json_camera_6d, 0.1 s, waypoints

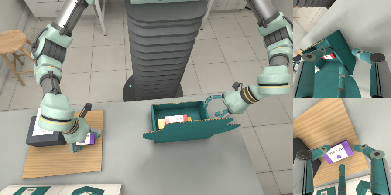R -245 160 649, -1 46 89, 62 70 -36, 69, tips 0 -42 147, 37 21 147, -37 21 146. L 270 65 668, -49 45 75, 87 14 47, 58, tips 0 37 146, 32 -19 147, -32 -19 147. Base. Camera 697, 1 -46 -89
{"right": {"position": [-0.245, 0.160, 0.649], "rotation": [0.784, -0.550, 0.289, 0.621, 0.698, -0.357], "gripper": 0.069, "thumb": [0.000, -0.042, 0.147], "index": [0.037, 0.021, 0.147], "middle": [-0.037, 0.021, 0.146]}, "left": {"position": [0.270, 0.065, 0.668], "rotation": [-0.105, -0.882, 0.459, 0.868, 0.144, 0.475], "gripper": 0.058, "thumb": [0.000, 0.037, 0.146], "index": [0.032, -0.019, 0.147], "middle": [-0.032, -0.019, 0.147]}, "base": [0.000, 0.000, 0.000]}

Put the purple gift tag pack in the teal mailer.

{"right": {"position": [-0.245, 0.169, 0.667], "rotation": [0.782, -0.552, 0.291, 0.624, 0.696, -0.357], "gripper": 0.040, "thumb": [0.000, -0.030, 0.147], "index": [0.026, 0.014, 0.147], "middle": [-0.027, 0.015, 0.146]}, "left": {"position": [0.270, 0.067, 0.673], "rotation": [-0.106, -0.881, 0.461, 0.879, 0.134, 0.457], "gripper": 0.055, "thumb": [0.000, 0.037, 0.146], "index": [0.031, -0.016, 0.146], "middle": [-0.032, -0.017, 0.147]}, "base": [0.000, 0.000, 0.000]}
